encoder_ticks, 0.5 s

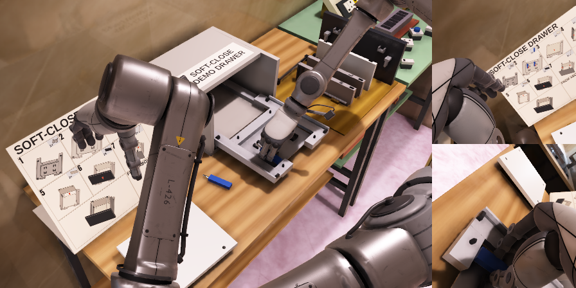R joints 87 51 -125 106 -38 0 98, 530 -83 57, 23 0 -97, 0 100 0, 13, tips 16 35 134, 25 64 135, 7 64 136, -11 47 60. L joints 39 76 -1 128 76 -101 48, 545 398 427, 0 0 -100, -100 0 0, 104, tips 9 10 133, 25 -112 135, 7 -113 135, -11 -113 131. Torso joints 778. Base. Camera 66 668 976, 47 -52 -71, -74 -67 0
3041,2633,623,3252,1617,2052,3164,13,16,35,134,25,64,135,7,64,136,-11,47,60,2495,2914,2042,3506,2917,899,2593,104,9,10,133,25,-112,135,7,-113,135,-11,-113,131,778,0,0,2048

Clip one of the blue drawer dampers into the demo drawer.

2980,2721,708,3195,1649,2219,3089,0,18,54,127,24,54,132,6,54,131,-11,47,60,2495,2914,2042,3506,2917,899,2593,104,9,10,133,25,-112,135,7,-113,135,-11,-113,131,778,0,0,2048
